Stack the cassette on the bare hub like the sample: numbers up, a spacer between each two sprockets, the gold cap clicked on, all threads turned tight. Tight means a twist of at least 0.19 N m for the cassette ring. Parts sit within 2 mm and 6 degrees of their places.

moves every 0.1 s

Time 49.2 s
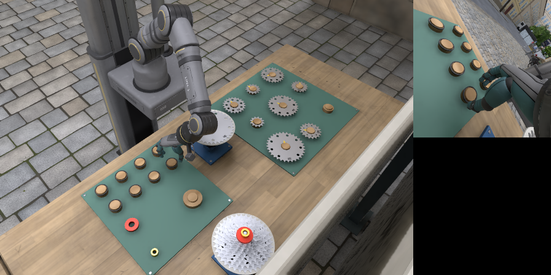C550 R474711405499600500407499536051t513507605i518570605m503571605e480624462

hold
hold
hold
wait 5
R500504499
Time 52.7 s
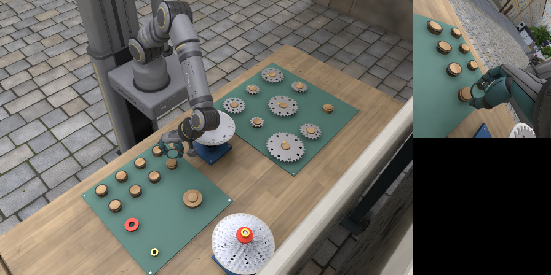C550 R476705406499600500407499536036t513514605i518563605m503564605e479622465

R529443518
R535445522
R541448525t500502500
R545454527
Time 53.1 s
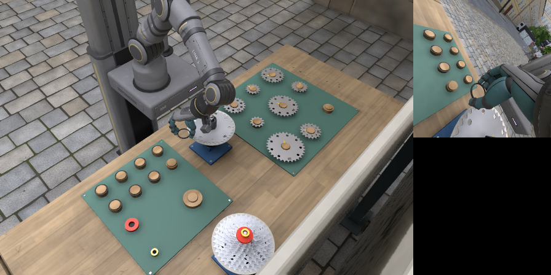C550 R485689412499600500407499536037t513514605i518563605m503564605e478616472

R547461529
R545473528
R540486525
R530501518
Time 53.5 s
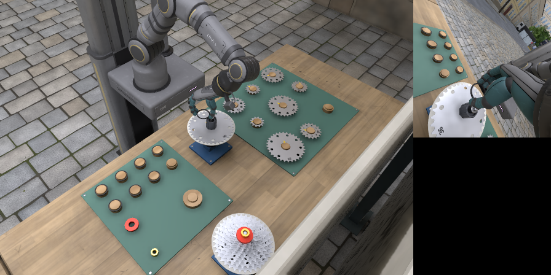C550 R501676422499600500407499536037t513513605i518563605m503563605e480616476

R520512512
R511518506
R505519503t500501500
R501518501
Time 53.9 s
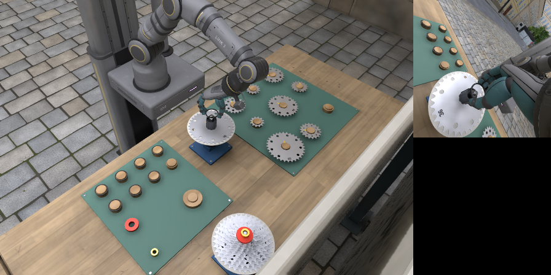C550 R507681425499600500407499536037t513513605i518563605m503563605e483618476

R500516500
R499511499
Rt500502499
hold
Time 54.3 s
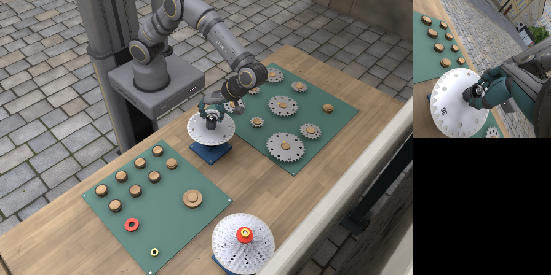C550 R507685425499600500407499536037t513513605i518563605m503563605e484618476

hold
hold
hold
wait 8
R498500500499500494500
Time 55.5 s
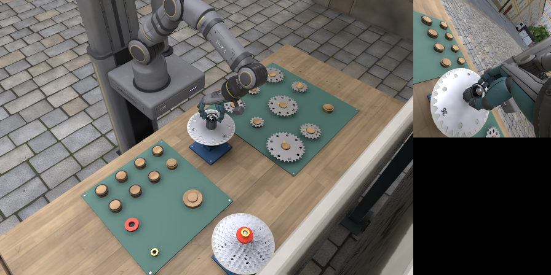C550 R507685425499600500407499536037t513513604i518563605m503563605e484618476

R496500500498500489500
R496501500498500489500
R497502499499500492500
R500502499
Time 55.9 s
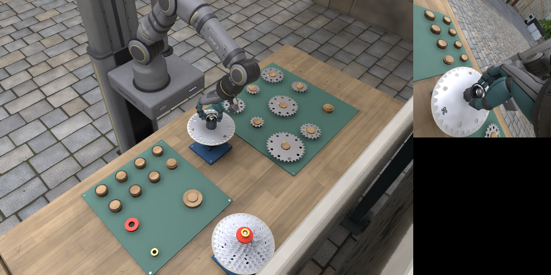C550 R506686425509600498407509536037t513513604i518563605m503563605e480615477

R501502499
R501501499500500501500
R501502499501500504500
R501503499503500508500
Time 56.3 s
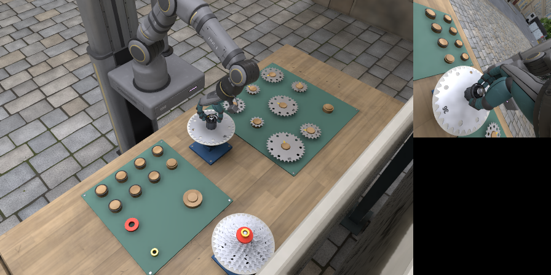C550 R506686425510599499407510536037t513513604i518563605m503563605e480615477

R501505499504500510500
R501508499503500509500
R501511499502500505500
R500513499
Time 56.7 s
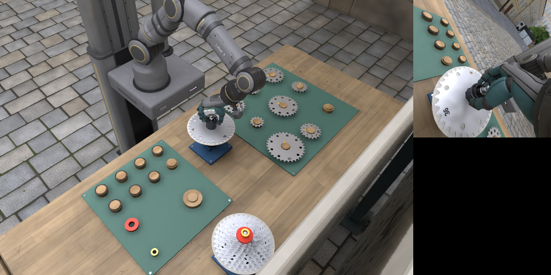C550 R506689425499600502407499536036t513514604i518563605m503563605e484619475

R500513500
R500511500t500500501i499502500m500501500
R500510500
Ri500502500
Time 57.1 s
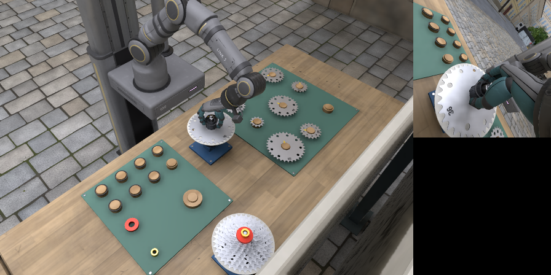C550 R506693425499600503407498536036t513514605i518563605m503563605e486620474

Rm500501500
hold
Rt500500499
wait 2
Rt500495500i500505500m500505500
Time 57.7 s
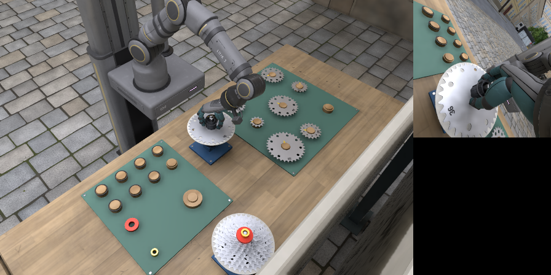C550 R506693425499600503407498536037t513514604i518564605m503564605e486621474

Rt500492500i500507500m500507500
Ri500507500
Rt500496500m500504500
hold
hold
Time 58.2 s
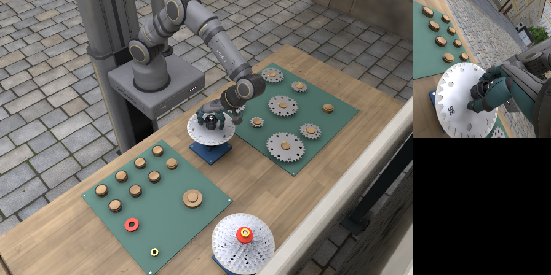C550 R506693425499600503407498536051t512507604i518572605m503571605e486621474

R500499499
R500497499
R500496499
hold
hold
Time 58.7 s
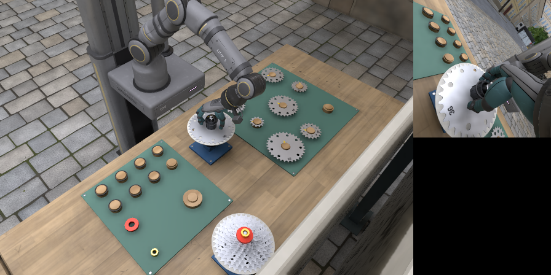C550 R507693425499600503407498536052t512507604i518572605m503572605e486620474

hold
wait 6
R499493500
R499485500
R499477500
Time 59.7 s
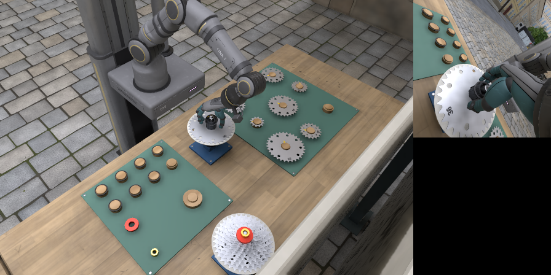C550 R506691425499600503407498536052t512507604i518572605m503572605e485620474

R500473500
R500477500500498500500
R500484499500496500500
R500491499500492500500
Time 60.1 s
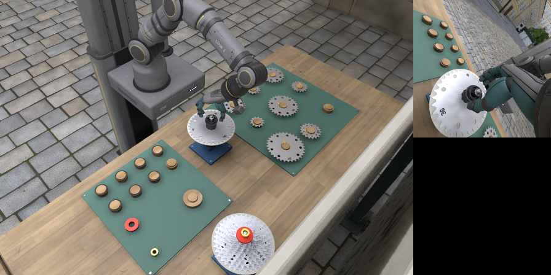C550 R506683425499600502406499534052t512507604i518572605m503572605e484618475

R500496500500488500500
R500499500500483500500
R499500500500479500500
R499500500500476500500
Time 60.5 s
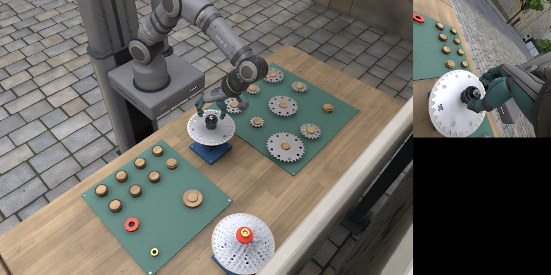C550 R506682425499600502402499518052t512507604i518572605m503572605e482616478

R500500500499475500500
R500499500499475500500
R500499500499475500500
R500500500500475500500
